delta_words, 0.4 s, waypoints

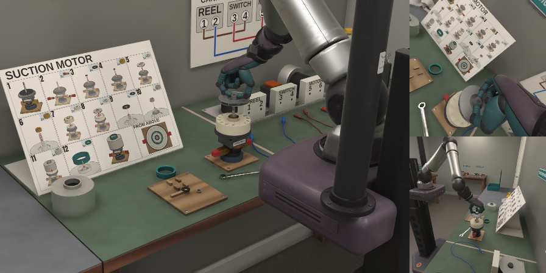R 92 623 1564, 0 100 0, -87 0 50, 6, tips 18 31 106, 18 61 108, 6 43 68, -10 41 60, -22 41 54. Base. Camera 808, 1 43 90, 100 -2 0

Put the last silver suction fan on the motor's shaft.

R right 2 down 8 away 4 cw 1 close 3t500501499i501496498m500500500r500499501l501500501 B500500500
